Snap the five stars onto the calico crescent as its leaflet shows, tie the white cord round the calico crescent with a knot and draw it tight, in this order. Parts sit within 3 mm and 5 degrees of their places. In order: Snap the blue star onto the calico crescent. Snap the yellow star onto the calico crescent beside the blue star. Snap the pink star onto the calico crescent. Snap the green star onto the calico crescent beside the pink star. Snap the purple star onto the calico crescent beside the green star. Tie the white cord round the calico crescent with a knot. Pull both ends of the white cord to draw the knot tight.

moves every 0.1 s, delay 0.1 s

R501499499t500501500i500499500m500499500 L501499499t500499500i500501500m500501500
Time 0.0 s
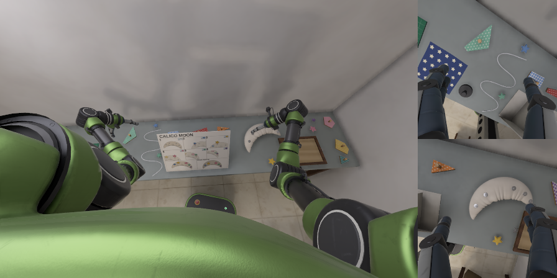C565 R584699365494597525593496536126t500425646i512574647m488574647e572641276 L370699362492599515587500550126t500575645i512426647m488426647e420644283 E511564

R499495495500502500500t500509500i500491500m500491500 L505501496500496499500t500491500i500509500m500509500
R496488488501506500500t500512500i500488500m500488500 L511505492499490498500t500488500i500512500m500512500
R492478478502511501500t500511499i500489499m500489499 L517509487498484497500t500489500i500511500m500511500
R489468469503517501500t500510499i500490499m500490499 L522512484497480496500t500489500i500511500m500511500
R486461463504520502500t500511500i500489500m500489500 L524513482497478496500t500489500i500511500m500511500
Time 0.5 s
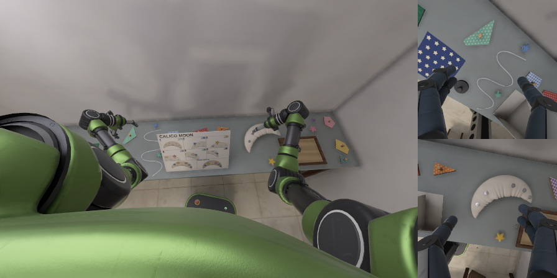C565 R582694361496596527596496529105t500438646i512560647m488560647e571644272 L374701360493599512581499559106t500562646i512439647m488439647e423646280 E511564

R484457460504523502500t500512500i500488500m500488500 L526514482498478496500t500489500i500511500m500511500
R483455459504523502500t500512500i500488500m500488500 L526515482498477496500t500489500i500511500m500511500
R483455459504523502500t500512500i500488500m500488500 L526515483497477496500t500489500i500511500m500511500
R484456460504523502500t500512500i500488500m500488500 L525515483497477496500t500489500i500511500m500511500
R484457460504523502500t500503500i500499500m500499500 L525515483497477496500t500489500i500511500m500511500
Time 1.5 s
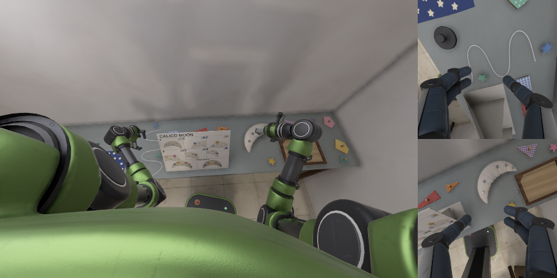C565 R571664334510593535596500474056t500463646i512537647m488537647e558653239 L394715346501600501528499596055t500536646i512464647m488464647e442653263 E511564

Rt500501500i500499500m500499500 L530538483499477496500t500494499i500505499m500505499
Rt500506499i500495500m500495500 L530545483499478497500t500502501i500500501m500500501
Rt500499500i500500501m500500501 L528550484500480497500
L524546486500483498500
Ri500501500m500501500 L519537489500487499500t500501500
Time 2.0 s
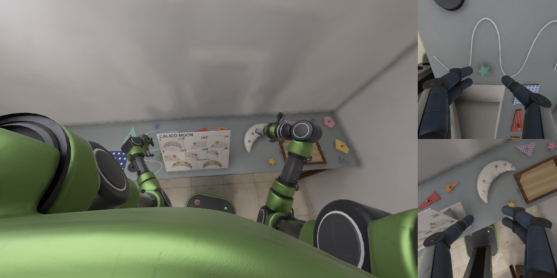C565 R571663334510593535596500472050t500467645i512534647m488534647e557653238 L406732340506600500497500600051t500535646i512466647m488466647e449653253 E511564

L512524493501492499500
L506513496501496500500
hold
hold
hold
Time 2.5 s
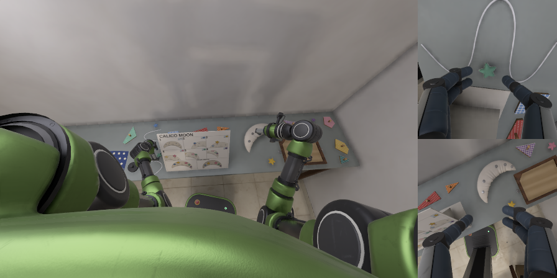C565 R571664334510593535596500472051t500466645i512534647m488534647e557653238 L410740338507600501488500599052t500535646i512466647m488466647e450653251 E511564

hold
hold
hold
R500499498 L500498499
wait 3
L501500499
L501505499
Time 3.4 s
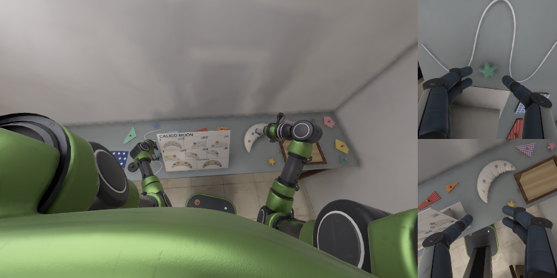C565 R571663334510593535596500472051t500466645i512534647m488534647e557653238 L410740338507600501488500599052t500535646i512466647m488466647e450653251 E511564

L501511500
L501515501
L501517502
L501517501
L501515501
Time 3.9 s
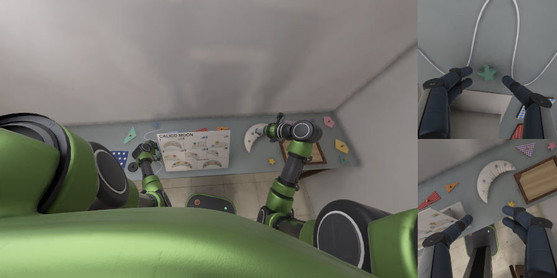C565 R571663334510593535596500472051t500466645i512534647m488534647e557653238 L410745338507600501488500599052t500535645i512466647m488466647e449653252 E511564

L500510500
hold
L500501499
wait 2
Lt500495500i500506499m500506499
hold
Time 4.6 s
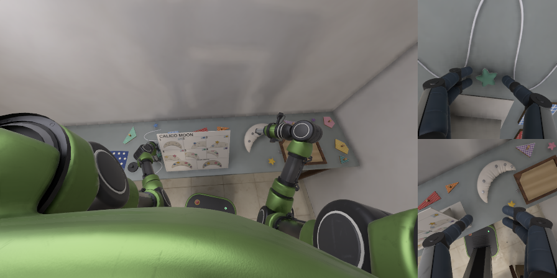C565 R571663334510593535596500472051t500466645i512534647m488534647e557653238 L410748338507600501488500599052t500535645i512466647m488466647e448653254 E511564

Lt500495500i500506500m500506500
Lt500495500i500505500m500505500
Lt500495500i500505500m500505500
Lt500495500i500505500m500505500
Lt500495500i500505500m500505500
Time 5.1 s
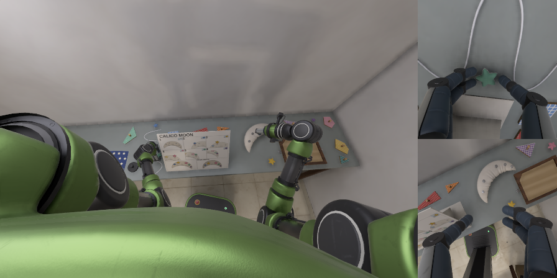C565 R571663334510593535596500472051t500466645i512534647m488534647e557653238 L410748338507600501488500599036t500528646i512474647m488474647e448653254 E511564

Lt500495500i500505500m500505500
Lt500495500i500505500m500505500
Lt500495500i500505500m500505500
Lt500495500i500505500m500505500
Lt500495500i500505500m500505500
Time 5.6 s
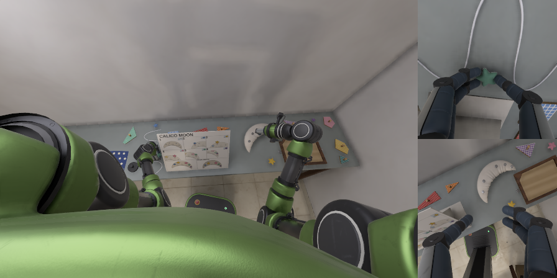C565 R571663334510593535596500472051t500466645i512534647m488534647e557653238 L410748338507600501488500599022t500520646i512481647m488481647e448653254 E511564

Lt500499500i500505500m500505500
Lt500499500i500501500m500501500
Lt500487495i500509497m500509497
Lt500475488i500517492m500517492
Lt500469482i500524488m500524488
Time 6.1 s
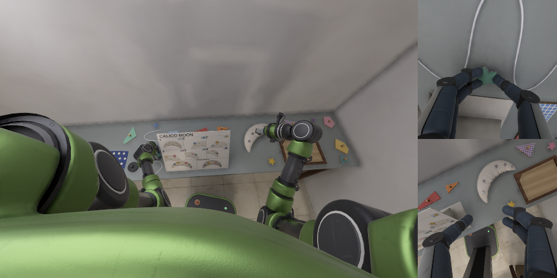C565 R571663334510593535596500472051t500466645i512534647m488534647e557653238 L410748338507600501488500599015t500517645i512484647m488485647e448653254 E511564

Li500524488
Lt500472484i500525488
Lt500473485
Lm500524488
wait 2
R502499509 L499489499t500477489i500521491m500520491
R504499519 L498477499t500480491i500519492m500518492
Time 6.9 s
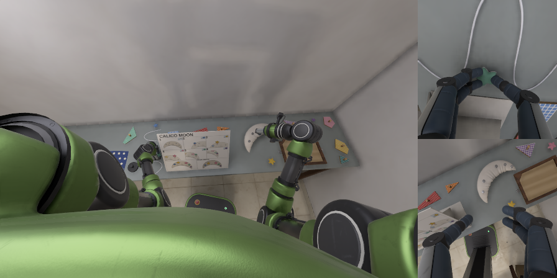C565 R571663334510593535596500472051t500466645i512534647m488534647e557653238 L410748338507600501488500599013t500515644i512485647m488485646e448653254 E511564

R506499527 L496461499500501500500t500482492i500518492m500517493
R506500526 L494451498500503501500t500483493i500516493m500515494
R504499519 L493446497501508502500t500484494i500515494m500514494
R502499509 L492449493502514504500t500485494i500514494
L492457492504520505500m500513495
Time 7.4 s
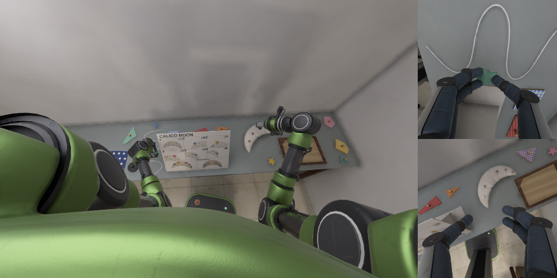C565 R573663342510593534596500472051t500466645i512534647m488534647e560652246 L409734338506600501491499600013t500516645i512485647m488485646e451653249 E511564

L493466490504523506500t500485494i500513495m500512495
L493474491504524506500t500486494
L494479491504524506500
L494482491504524506500
L494483491503524505500t500486495
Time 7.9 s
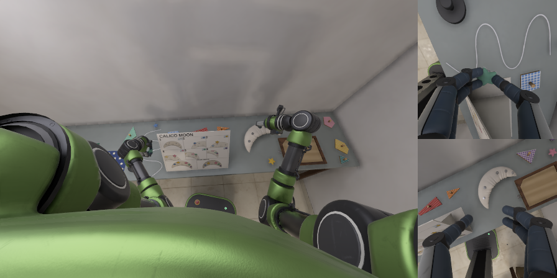C565 R573663343510593535596500472051t500466645i512534647m488534647e560652247 L406720335499600506521494598014t500516645i512485647m488485646e454653247 E511564

L494483491502524504500
L494484491501524503500
L494484491501524504500i500512495
L494484491503524504500
L494484491504524505500
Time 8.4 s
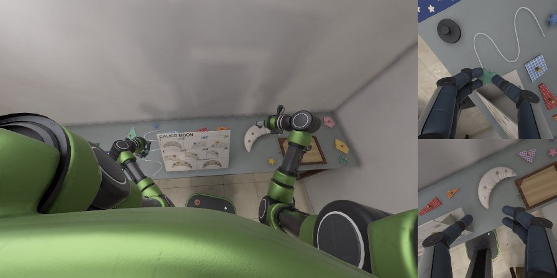C565 R573663343510593535596500472051t500466645i512534647m488534647e560652247 L403713332495599511553494584014t500516645i512485647m488485646e455653247 E511564

L494484491505524505500
L494484490505524505500
L495484490505524505500
L495484491505524505500
L497485491505524505500
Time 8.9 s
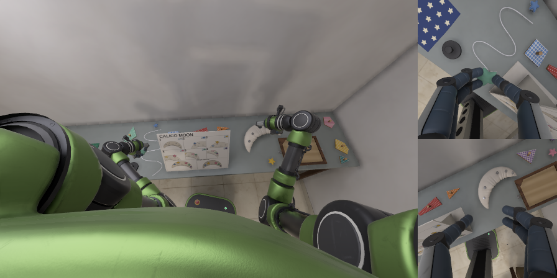C565 R573663343510593535596500472051t500466645i512534647m488534647e560652247 L401707329493598520579494561014t500516645i512485646m488485646e455653249 E511564

L503487493505524505500
L510490494505523506500
L517494496506520506500
L520497498507516507500
L516499499506510505500
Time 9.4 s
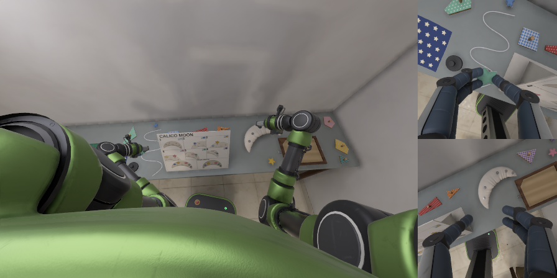C565 R573663343510593535596500472051t500466645i512534647m488534647e560652247 L403702326493595529595497532014t500516645i512485646m488485646e456653248 E511564

hold
L503499499
hold
hold
hold
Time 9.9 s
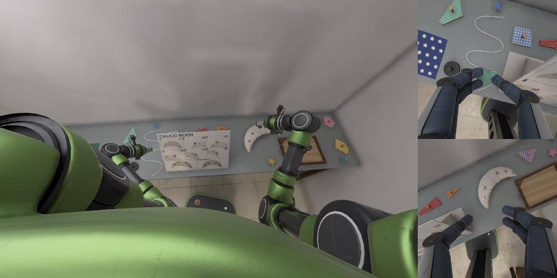C565 R573663343510593535596500472051t500466645i512534647m488534647e560652247 L406702327491593535597500523014t500516645i512485646m488485646e458652246 E511564

B500504501
B501511503
B502520506
B503528508
B503535511
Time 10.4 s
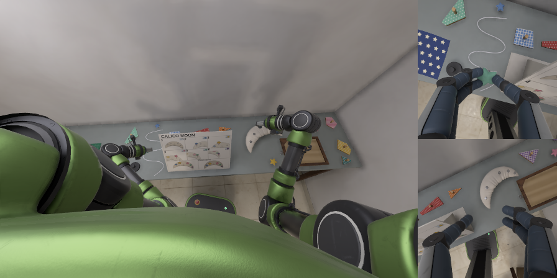C564 R572664344510593535596500473051t500466645i512534647m488534647e558652248 L405701327491593535597501524014t500516645i512485646m488485646e456652246 E511564

B504542513
B504549515
B504555516
B504559517
B505563518
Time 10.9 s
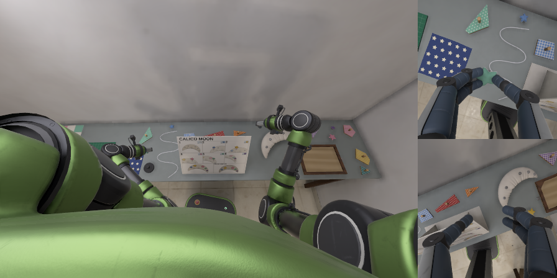C565 R572663343510593535596500472051t500466645i512534647m488534647e559652247 L406702326491593535597500524014t500516645i512485646m488485646e458652245 E511564

B505566520
B505568521
B505569521
B506569520
B506569520
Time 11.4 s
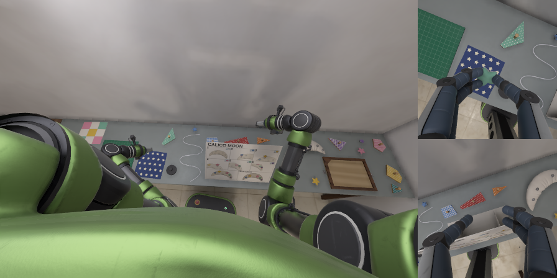C565 R573663343510593534596500472051t500466645i512534647m488534647e560652247 L406702326491593535597500524014t500516645i512485646m488485646e458652245 E511564

B505567520
B505563519
B505559518
B505555517
B504549515
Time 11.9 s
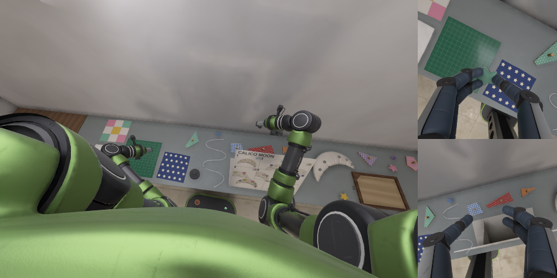C565 R573663343510593534596500472051t500466645i512534647m488534647e561652247 L407702326492593535597500524014t500516645i512485646m488485646e459652245 E511564

B503543513
B503536510
B502528508
B502520506
B501512504
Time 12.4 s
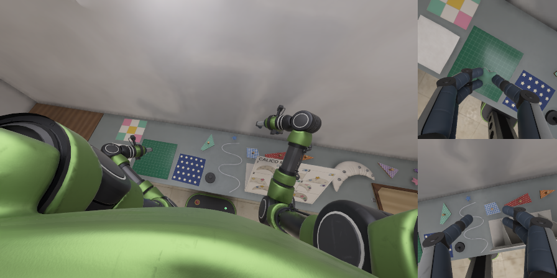C565 R573663343510593534596499472051t500466645i512534647m488534647e562652247 L407702326492593535597500524014t500516645i512485646m488485646e460652245 E511564

hold
hold
hold
hold
hold
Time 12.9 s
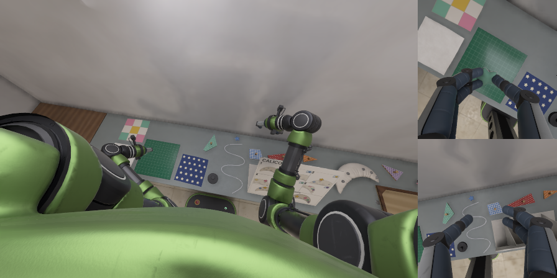C565 R573663343510593535596500472051t500466645i512534647m488534647e560652247 L407702326491593535597500524014t500516645i512485646m488485646e458652245 E511564

hold
R499500499 L499501499
R500504499e500505500 L500504499e500505500
R501512499e500512500 L501511499e500512500
R501521499e500520500 L501520499e500520500
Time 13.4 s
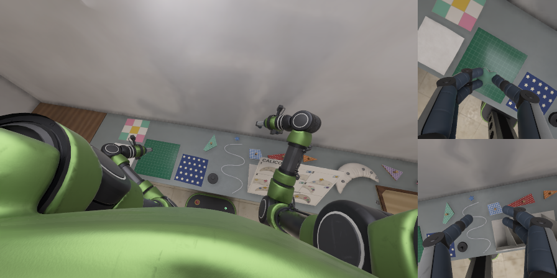C565 R573663343510593535596500472051t500466645i512534647m488534647e560652247 L407702326492593535597500524014t500516645i512485646m488485646e459652245 E511564

R500528499e499525499 L500528499e500525500
R500532499e499527498 L500532499e500527500
R499530499e499528498 L499531499e500527500
R500528499e500527499 L500528499e500527500
R500526498e500527500 L500526499e500527500
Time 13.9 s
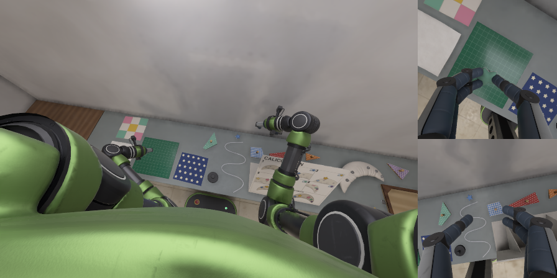C565 R573665343510593534596500473051t500466645i512534647m488534647e560652246 L407703326492593535597500523014t500516645i512485646m488485646e458652245 E511564

R500526498e500527500 L500526499e500527500
R500527498e500527500 L500526499e500527500
R500527499e500527500 L500527499e500527500
R500526499e500527501 L500526499e500527500
R500526499e500527501 L500526499e500527500
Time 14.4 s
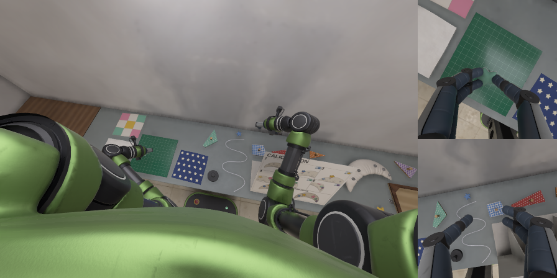C565 R573665343510593535596500472051t500466645i512534647m488534647e560652246 L406703327491593535597500524014t500516645i512485646m488485646e458652246 E511564

R500523499e501527502 L500523499e500527500
R500518499e501525504 L500518499e500526500
hold
hold
hold
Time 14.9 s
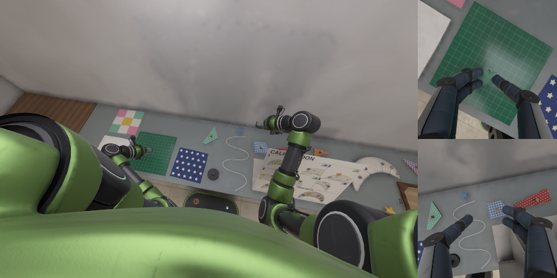C565 R573664343510593534596500472051t500466645i512534647m488534647e560652247 L406702326491593535597500524014t500516645i512485646m488485646e458652245 E511564

hold
R492505496499494499500
R484510492498488498500
R476515489496482498500
R472517487496479497500
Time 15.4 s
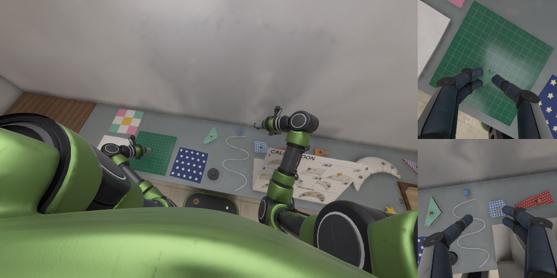C565 R570665342509594534598498480051t500466645i512534647m488534647e560652247 L406702326491593535597500524014t500516645i512485646m488485646e458652245 E511564

R470518486497477497500
R469518486499476496500
R469518486502476496500
R470518486505477496500
R470519485506478496500
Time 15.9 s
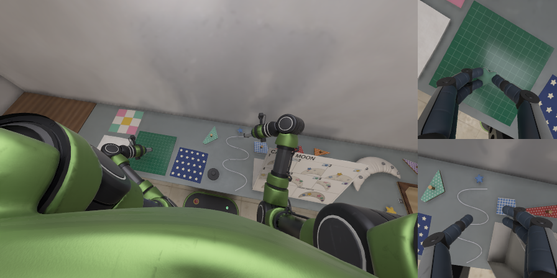C565 R557672337503594534599492512051t500466645i512534647m488534647e558653243 L406702326491593535597500524014t500516645i512485646m488485646e458652245 E511564

R471518485506478496500
R471518486506478496500
R472518487506478496500
R475518490507478496500
R479518493508478495500
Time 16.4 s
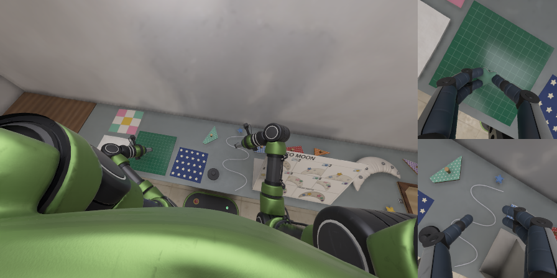C565 R545680332497591542590484541051t500466645i512534647m488534647e556653235 L407702327492593535597500524014t500516645i512485646m488485646e458652246 E511564

R484518497508478494500
R488519500507478493500
R491519503506478492500
R494519506505478491500
R496519508505479490500
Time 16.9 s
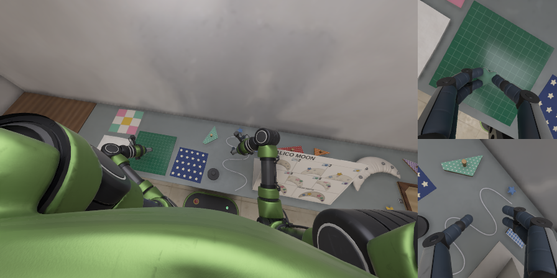C565 R539688332491587549571471564051t500466645i512534647m488534647e556653232 L407702327492593535597500524014t500516645i512485646m488485646e458652246 E511564

R497519509505479489500
R497518509505479489500
R497517509504479488500
R498516509504479487500
R499515509504480487500
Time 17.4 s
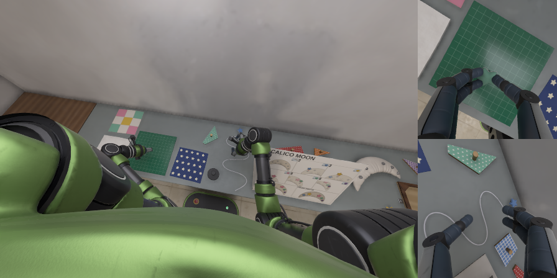C565 R538696336489585552544457579051t500466645i512534647m488534647e556653235 L407702327492593535597500524014t500516645i512485646m488485646e458652246 E511564

R500514509503480487500
R500512509501480486500
R500511509500480486500
R500509510500480485500
R502508510501481485500
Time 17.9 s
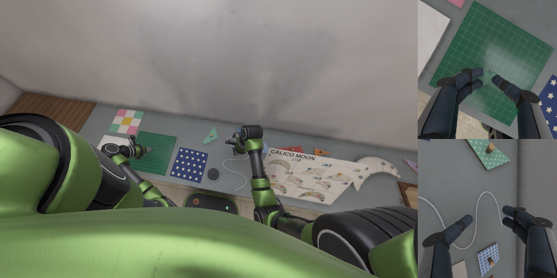C565 R538701340490585551511450586051t500466645i512534647m488534647e555653241 L407702327492593535597500524014t500516645i512485646m488485646e458652246 E511564

R502506510501481485500
R503505510501480486500
R503504510501480486500
R504503510501480486500
R505502509501480486500
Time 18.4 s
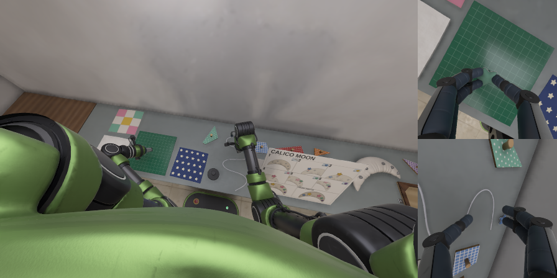C565 R539704345493586550477450583051t500466645i512534647m488534647e554652247 L407702326492593535597500524014t500516645i512485646m488485646e459652245 E511564

R505501509499480486500 Lt500487495i500513495m500511496
R505501510498480487500
R505501510496480487500
R505501510495480487500
R505500511494480487500
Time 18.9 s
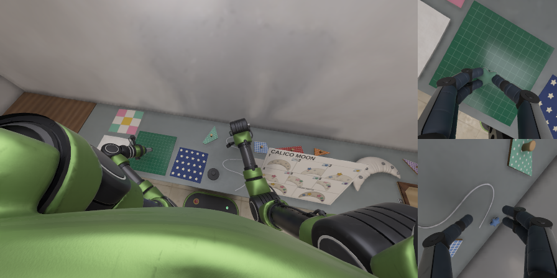C565 R541705349496589546445459573051t500466645i512534647m488534647e552652251 L407702326492593535597500524014t500516645i512485646m488485646e459652245 E511564

R505500511493481488500
R507500512492480489500
R508501513491480490500
R510502515491480490500
R512503517490480491500
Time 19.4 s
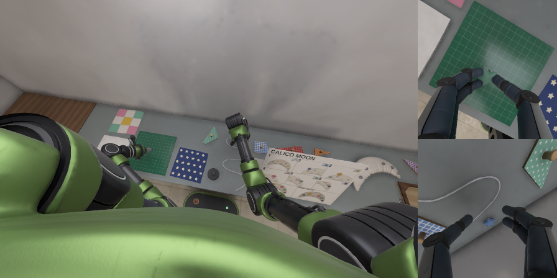C565 R543705354499593535421477557051t500466645i512534647m488534647e550650259 L407702326492593535597500524014t500516645i512485646m488485646e459652245 E511564

R514504520490480492500
R516504522489480493500
R518504524488480494500
R519504525487480495500
R518504523487483496500
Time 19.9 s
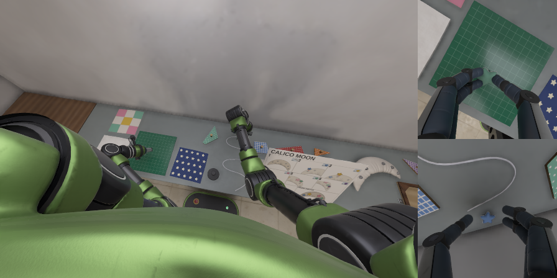C565 R549707363501598520406494534051t500466645i512534647m488534647e549645271 L407702326492593535597500524014t500516645i512485646m488485646e459652245 E511564

R514503518488487497500
R509501511491492499500
hold
hold
hold
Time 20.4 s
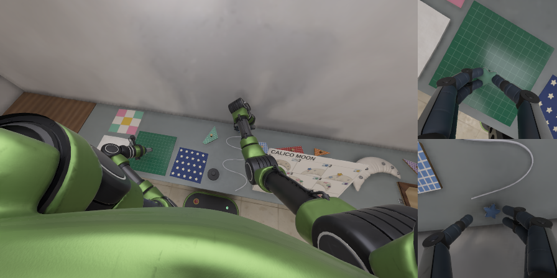C565 R554709368501600506402500520051t500466645i512534647m488534647e548639283 L407702326492593535597500524014t500516645i512485646m488485646e459652245 E511564

hold
hold
R498505503500499500500
R495510506
R495515507
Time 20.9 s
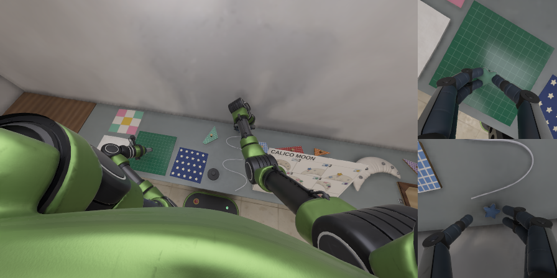C565 R553709369501600506402500520051t500466645i512534647m488534647e548638284 L407702326492593535597500524014t500516645i512485646m488485646e459652245 E511564

R497518505
R499518502
R500517500
R500511499
hold
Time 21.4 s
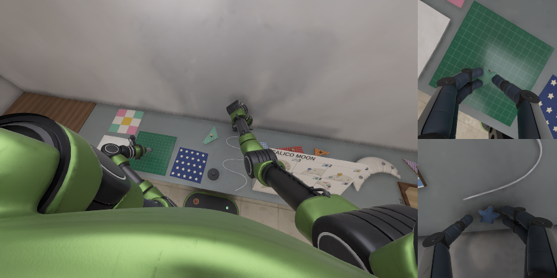C565 R552717371501600506402500519051t500466645i512534647m488534647e547635289 L407702326492593535597500524014t500516645i512485646m488485646e459652245 E511564

hold
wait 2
Rt500504500i500495500m500495500
hold
Rt500504500i500495500m500495500
Rt500504500i500495500m500495500
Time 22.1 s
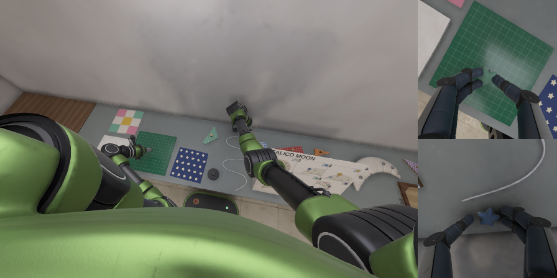C565 R552718371501600506402500520046t500468645i512531647m488531647e547635289 L407702326492593535597500524014t500516645i512485646m488485646e459652245 E511564

Rt500504500i500495500m500495500
Rt500504500i500495500m500495500
Rt500504500i500495500m500495500
Rt500504500i500495500m500495500
Rt500504500i500495500m500495500
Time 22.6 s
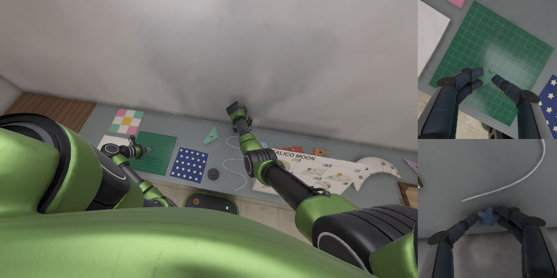C565 R552718371501600506402500520033t500474645i512524647m488524647e547635289 L407702326492593535597500524014t500516645i512485646m488485646e459652245 E511564

Rt500504500i500495500m500495500
Rt500504500i500495500m500495500
Rt500504500i500495500m500495500
Rt500504500i500495500m500495500
Rt500499500i500495500m500494500
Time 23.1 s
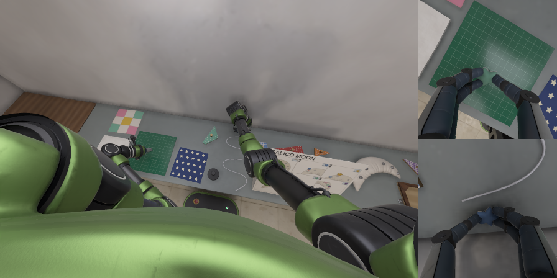C565 R552718371501600506402500520021t500479645i512517647m488518647e547635289 L407702326492593535597500524014t500516645i512485646m488485646e459652245 E511564

Ri500494499m500494499
Rt500501500i500498499m500498499
Rt500514496i500492497m500492497
Rt500526489i500484493m500484493
Rt500532483i500477489m500477489
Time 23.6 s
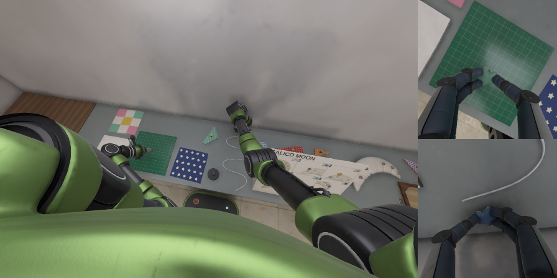C565 R552717371501600506402500520018t500479646i512514647m488514647e547635289 L407702326492593535597500524014t500516645i512485646m488485646e459652245 E511564

Ri500476488m500476488
Rt500528485i500475488
hold
hold
R500490498t500524489i500479490m500479490
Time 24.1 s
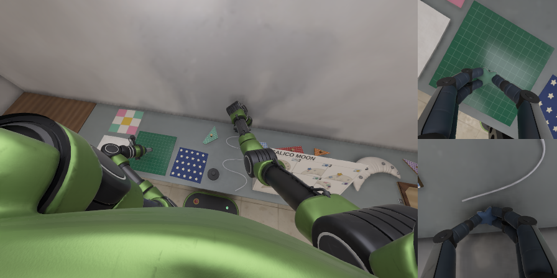C565 R552717371501600506402500520015t500483644i512514647m488514647e547635289 L407702326492593535597500524014t500516645i512485646m488485646e459652245 E511564

R499480496501500500500t500520491i500481492m500481492
R497471490504503500500t500518493i500483493m500483493
R494470484508507500500t500517493i500484493m500484493
R490476477511512501500t500516494i500485494m500486494
R487484473513517503500t500515494
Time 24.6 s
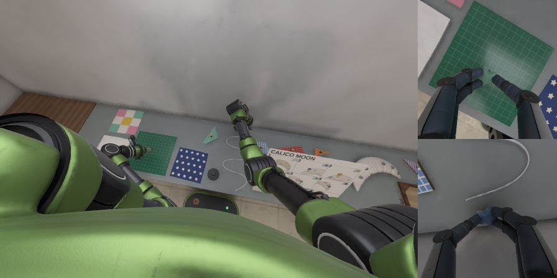C565 R551709368502599511403499524015t500482644i512514647m488514647e548639283 L407702326492593535597500524014t500516645i512485646m488485646e459652245 E511564

R485490472513519504500i500486495m500487495
R485493472512520506500t500515495
R487494474511520506500t500514495i500487495
R488496476510520507500m500488495
R490496479510521508500
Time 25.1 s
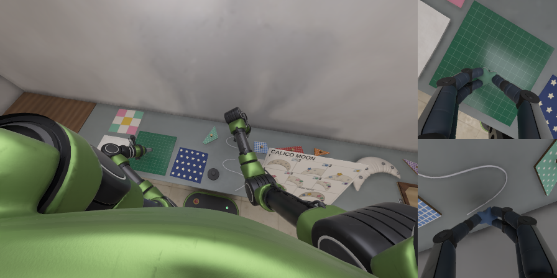C565 R545705358501596529413487547016t500481645i512514647m488514647e549647267 L407702326492593535597500524014t500516645i512485646m488485646e459652245 E511564

R492497481509521509500
R493497483509520510500
R494498485508520511500
R495498487508520512500t500514495
R496498488508520512500
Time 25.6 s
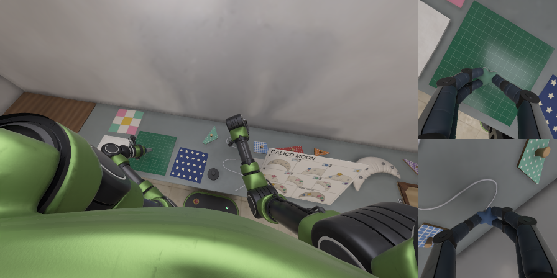C565 R542704351499591541433469567016t500481645i512514647m488514647e550650257 L407702326492593535597500524014t500516645i512485646m488485646e459652245 E511564

R496498489506520512500
R496498488504520513500
R496498488503519513500
R496498488503519514500
R496497489502519513500
